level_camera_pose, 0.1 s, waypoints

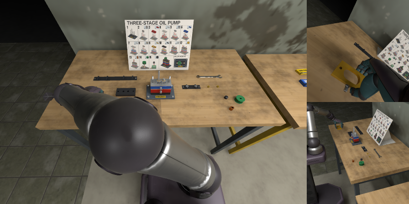R -305 530 369, 0 100 0, -7 0 100, 48, tips 15 14 124, 21 77 126, 4 78 125, -12 78 122, -27 72 110. Camera 594, 0 82 58, 100 0 0
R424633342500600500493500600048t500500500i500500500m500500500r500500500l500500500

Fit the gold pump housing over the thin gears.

R455612353500600500492500600033t501535491i499479495m500488497r500495499
